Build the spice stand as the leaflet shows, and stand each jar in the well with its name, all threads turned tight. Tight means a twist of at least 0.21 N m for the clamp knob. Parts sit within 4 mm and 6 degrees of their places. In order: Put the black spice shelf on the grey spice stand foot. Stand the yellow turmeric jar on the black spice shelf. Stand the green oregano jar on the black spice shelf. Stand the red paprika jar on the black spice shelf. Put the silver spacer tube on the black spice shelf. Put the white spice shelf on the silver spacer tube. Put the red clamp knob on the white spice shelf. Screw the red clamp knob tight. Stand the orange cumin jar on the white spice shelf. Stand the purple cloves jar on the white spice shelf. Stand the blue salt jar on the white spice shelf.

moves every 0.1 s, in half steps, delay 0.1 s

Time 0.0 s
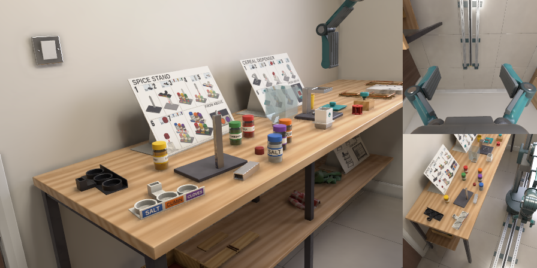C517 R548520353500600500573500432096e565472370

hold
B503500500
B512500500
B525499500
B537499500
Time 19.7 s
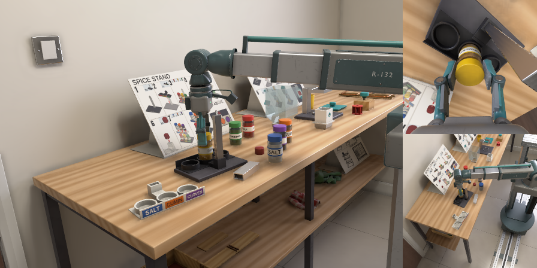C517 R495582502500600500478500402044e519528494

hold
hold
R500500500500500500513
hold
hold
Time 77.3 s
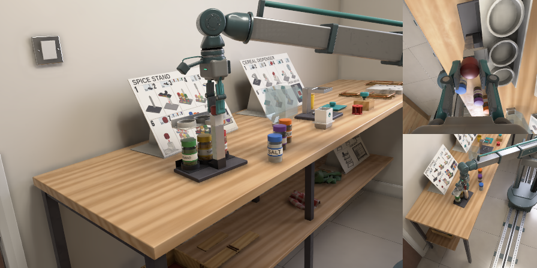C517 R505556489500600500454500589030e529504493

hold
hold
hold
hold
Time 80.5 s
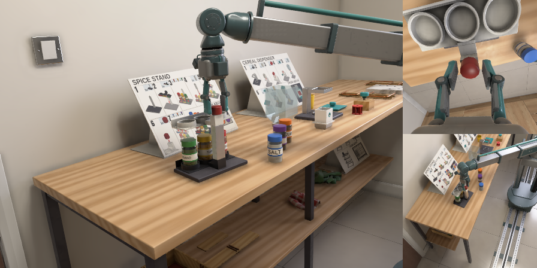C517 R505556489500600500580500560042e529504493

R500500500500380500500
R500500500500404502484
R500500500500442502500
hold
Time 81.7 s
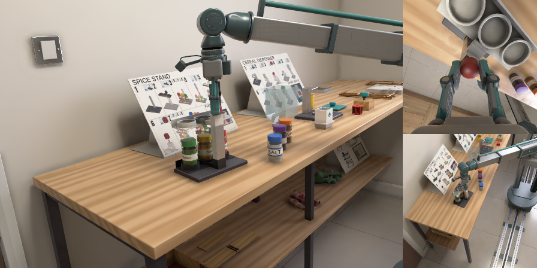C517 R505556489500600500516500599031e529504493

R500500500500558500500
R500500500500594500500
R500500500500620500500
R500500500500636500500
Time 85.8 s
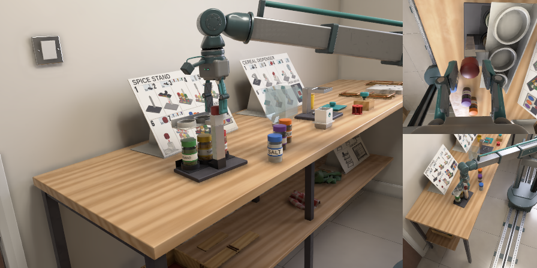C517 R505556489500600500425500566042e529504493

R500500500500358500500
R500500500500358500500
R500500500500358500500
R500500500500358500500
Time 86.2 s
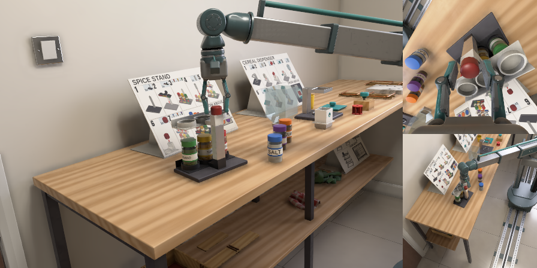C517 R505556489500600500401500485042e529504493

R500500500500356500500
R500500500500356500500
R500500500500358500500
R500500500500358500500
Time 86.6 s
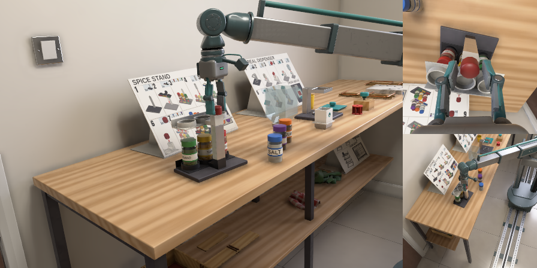C517 R505556489500600500449500414042e529504493

R500500500500358500500
R500500500500358500500
R500500500500358500500
R500500500500356500500
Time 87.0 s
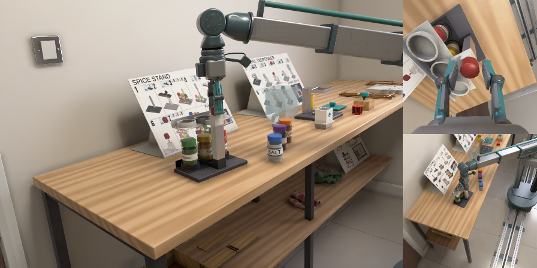C517 R505556489500600500533500406042e529504493

R500500500500356500500
R500500500500358500500
R500500500500358500500
R500500500500358500500
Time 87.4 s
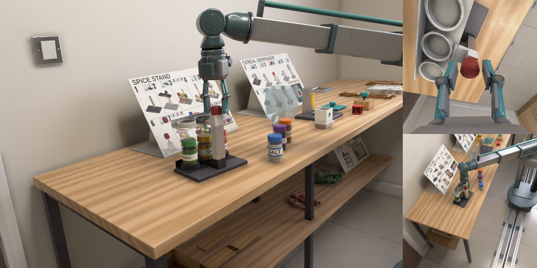C517 R505556489500600500594500466042e529504493

R500500500500358500500
R500500500500358500500
R500500500500356500500
R500500500500360500500
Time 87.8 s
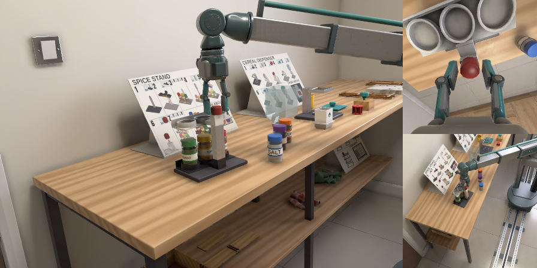C517 R505556489500600500586499550042e529504493

R500500500500380500500
R500500500500406500484
R500500500500442500500
hold
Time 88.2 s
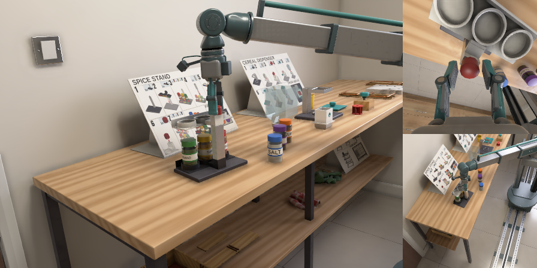C517 R505556489500600500528499596042e529504493

hold
R500500500500498500500
hold
R500500500500500500494
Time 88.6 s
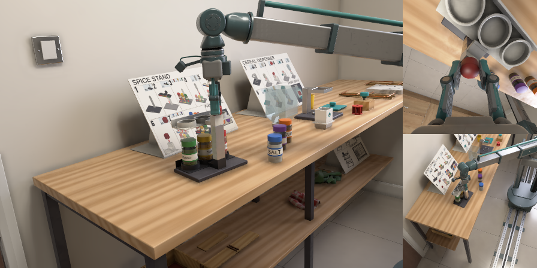C517 R505556489500600501516499599030e529504493

hold
hold
hold
hold
R500500500500526500500
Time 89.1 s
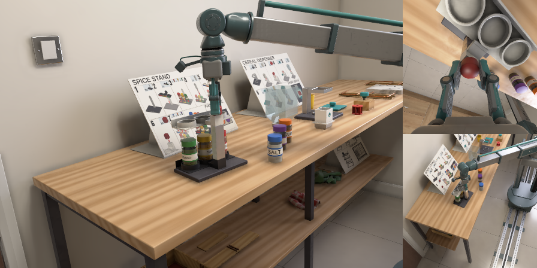C517 R505556489500600501516499599030e529504493

R500500500500558500500
R500500500500594500500
R500500500500620500500
R500500500500636500500
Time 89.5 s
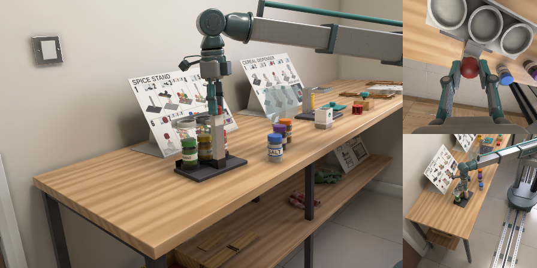C517 R505556489500600500552499585030e529504493

R500500500500642500500
R500500500500642502500
R500500500500642502500
R500500500500642502500
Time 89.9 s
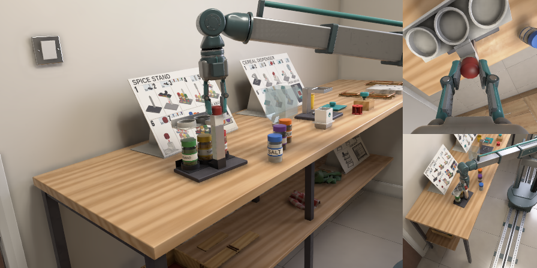C517 R505556489501600500599499515030e529504493

R500500500500642500500
R500500500500642500500
R500500500500644500500
R500500500500644500500
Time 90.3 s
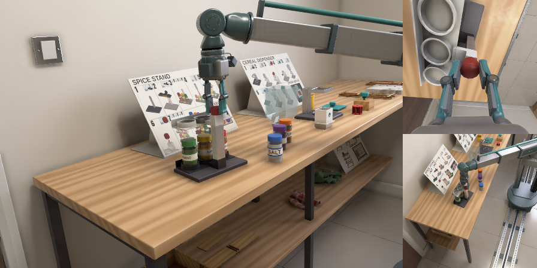C517 R505556489500600500575499434030e529504493

R500500500502644500500
R500500500502642500500
R500500500502642500500
R500500500500642500500
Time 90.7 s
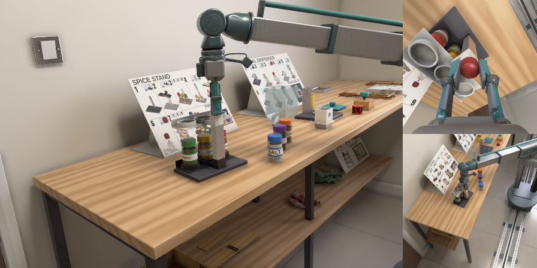C517 R505557489500600500497500400030e529504493

R500500500500642500500
R500500500500644500500
R500500500500644500500
R500500500500644498500
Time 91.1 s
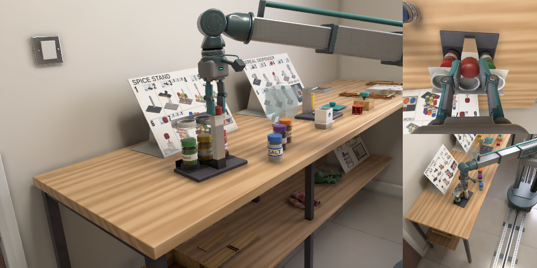C517 R505557489499600500421499439030e529504493

R500500500500642498500
R500500500500642500500
R500500500500642500500
R500500500500642500500
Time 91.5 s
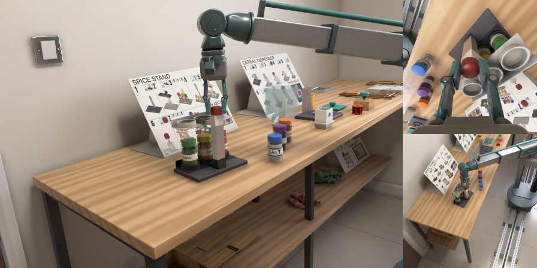C517 R505557489500600500402499521030e529504493

R500500500500640500500
R500500500500622500500
R500500500498596500500
R500500500498558500500
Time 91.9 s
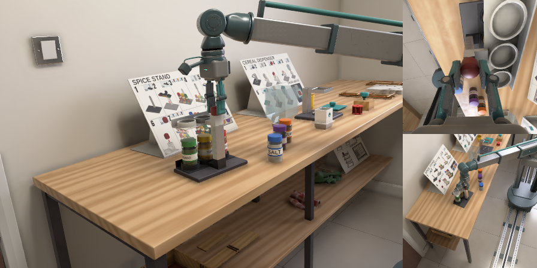C517 R505557489500600501448499585030e529505493

R500500500498528500512
hold
hold
hold
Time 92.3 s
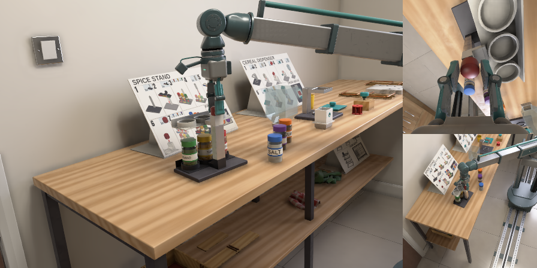C517 R505557489500600500465500594042e529505493

R500500500500494500500
R500500500500474500500
R500500500500446500500
R500500500500414500500
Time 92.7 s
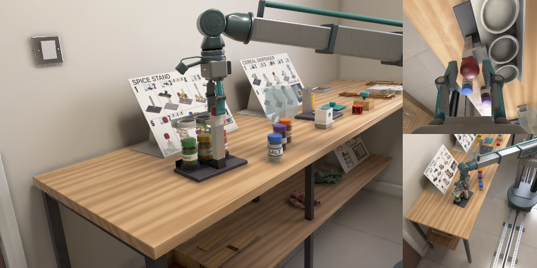C517 R505557489500600500456500590042e529505493

R500500500500388500500
R500500500500372500500
R500500500500366500500
R500500500500366500500
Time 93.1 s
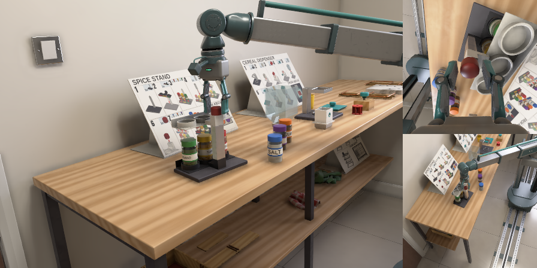C517 R505557489500600500409500542042e529505493

R500500500500366500500
R500500500500366500500
R500500500500366500500
R500500500500366500500
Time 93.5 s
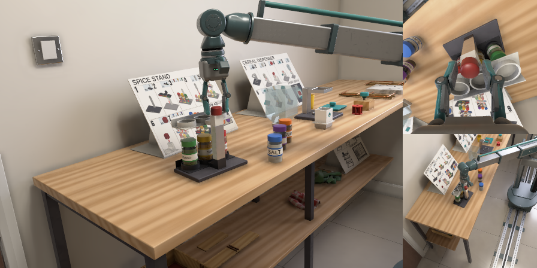C517 R505557489500600500408500462042e529505493

R500500500500366500500
R500500500500364500500
R500500500500364500500
R500500500500366500500
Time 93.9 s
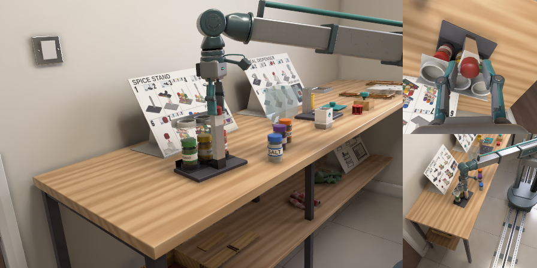C517 R505557489500600500466500406042e529505493

R500500500500366500500
R500500500500366500500
R500500500500366500500
R500500500500366500500
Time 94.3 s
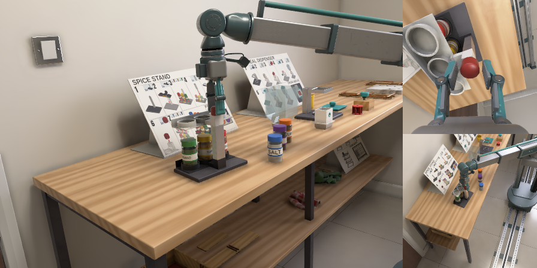C517 R505557489500600500546500411042e529505493

R500500500500368500500
R500500500500386500500
R500500500500410500484
R500500500500446500500
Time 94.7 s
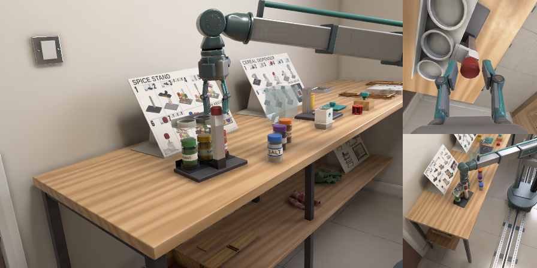C517 R505557489500600500595500467042e529505493

R500500500500474500500
hold
hold
hold
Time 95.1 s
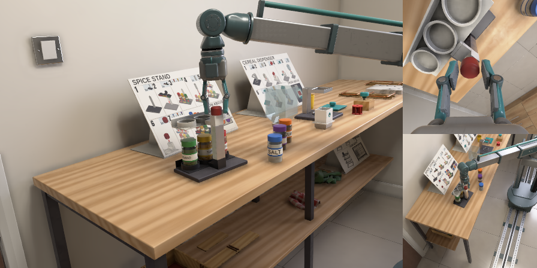C517 R505557489500600500599500484035e529505493

hold
hold
R500500500500500500494
hold
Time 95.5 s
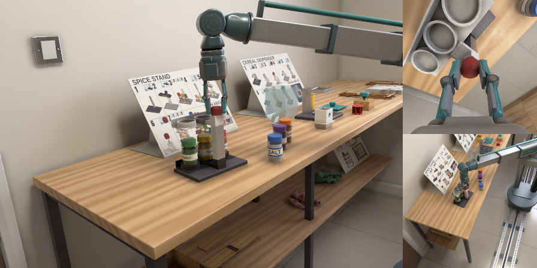C517 R505557489500600500599500484030e529505493

hold
R500500500500524502490
R500502500500552502500
R500502500500586502500
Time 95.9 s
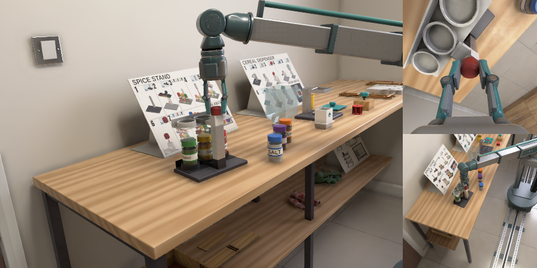C517 R505557489500600500597500477030e529505493

R500502500500610500500
R500502500500624500500
R500502500500628500500
R500502500500630500500
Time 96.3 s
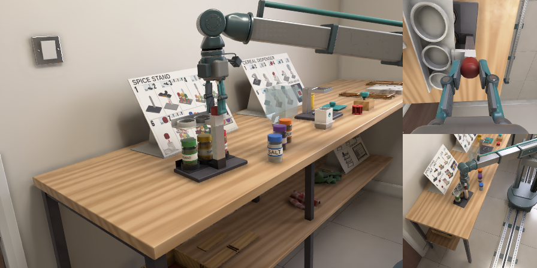C517 R505557489500600500562500422030e529505493

R500502500502630500500
R500502500502630500500
R500502500502630500500
R500502500502630500500
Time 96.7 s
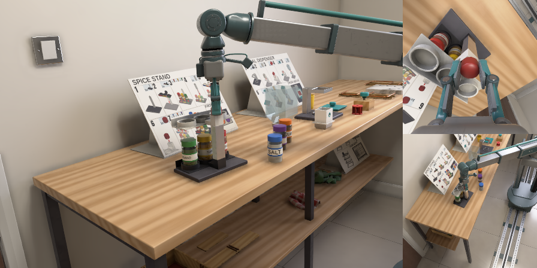C517 R505557489500600500487500401030e529505493

R500502500500630500500
R500502500500630500500
R500502500500630500500
R500502500500630500500
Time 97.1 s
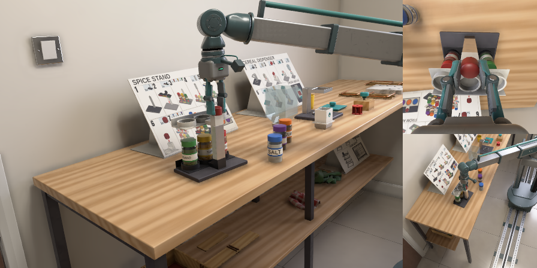C517 R505557489500600500420500440030e529505493

R500502500500628498500
R500502500500618498500
R500500500500606498500
R500500500500590498500
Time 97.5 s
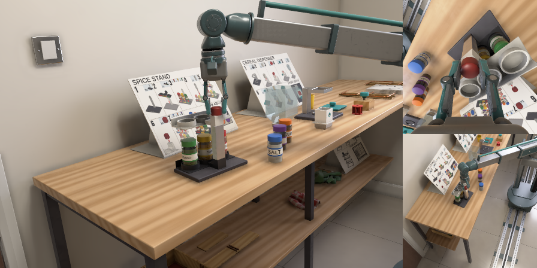C517 R505557489500600500401500512030e529505493

R500500500500576498500
R500500500500560498500
R500500500500548498500
R500500500500538500500
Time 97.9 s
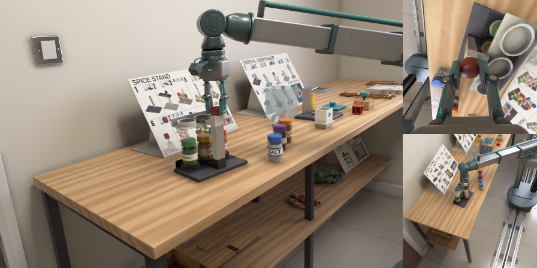C517 R505557489500600500415500553030e529505493

R500500500500530500500
R500500500500520500500
hold
hold
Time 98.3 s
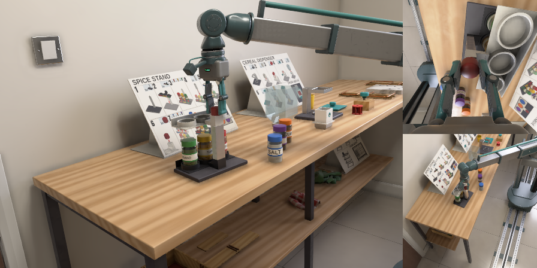C517 R505557489500600500425500566030e529505493

hold
R500500500500502500520
hold
hold
hold
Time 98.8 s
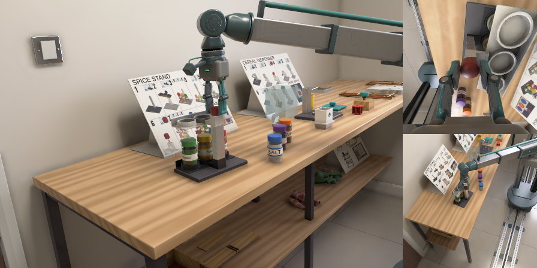C517 R505557489500600500425500567038e529505493

hold
hold
R500498500
R500486500
R500472500
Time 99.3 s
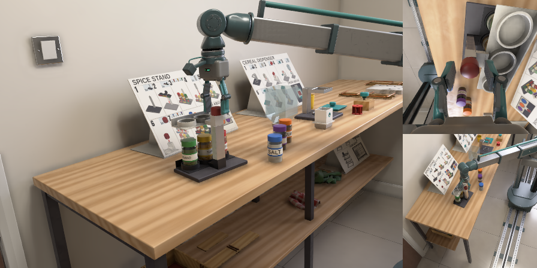C517 R505557489500600500426500567050e529505493

R502460502
R508458508500500500516
R527476527
R548498548
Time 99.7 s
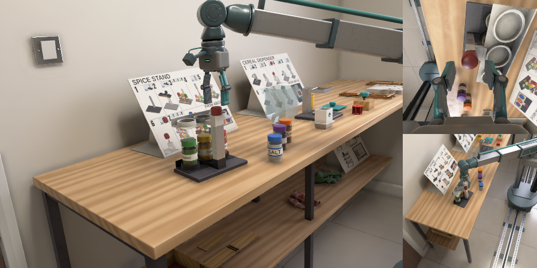C517 R506550490500600500426499567053e529499493

R574518570
R593528587500502500500
R603534599
R607536603
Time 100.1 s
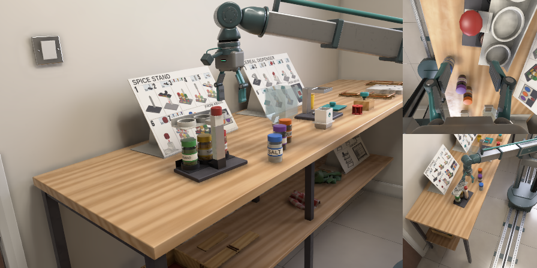C517 R519553503500600500426499567066e541501503

R607536603
R607536603500502498500
R607536601
R607538603
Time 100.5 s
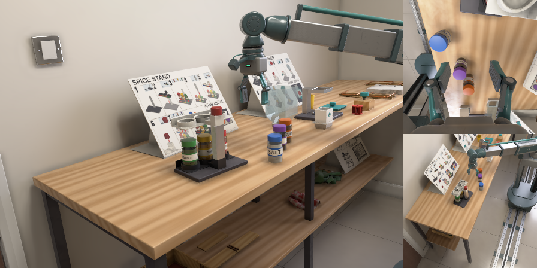C517 R538559521500600500427500568066e560507519

R609536603
R607536601
R599538591
R582542578
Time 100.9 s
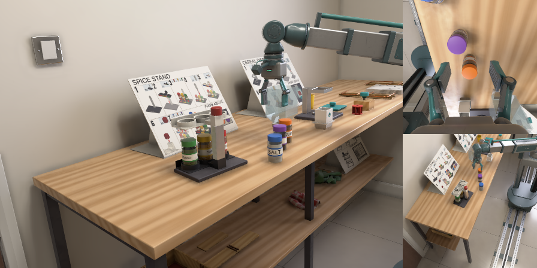C517 R557566540500600500427500568066e579513535

R555542553
R527538529
R508526510
hold
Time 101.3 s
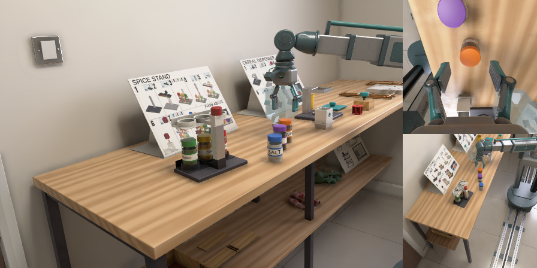C517 R567573548500600500427500568066e591520544

hold
hold
R500510500
R500524500
R500546500
